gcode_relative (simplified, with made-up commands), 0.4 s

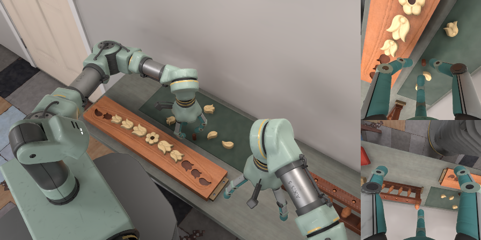R 414 -183 251, 0 0 -100, 0 100 0, 142, tips 0 -82 147, 71 41 147, -71 41 147. L 443 179 80, -1 0 -100, 21 98 0, 41, tips 0 28 147, 25 -14 147, -24 -14 147. Base. Camera 67 -439 1134, 29 51 -81, 82 -57 -7

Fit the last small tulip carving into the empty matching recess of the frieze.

T2 G91 G1 X76.5 Y36.6 Z-14.5 A0.0 B0.0 C13.2 S40.4
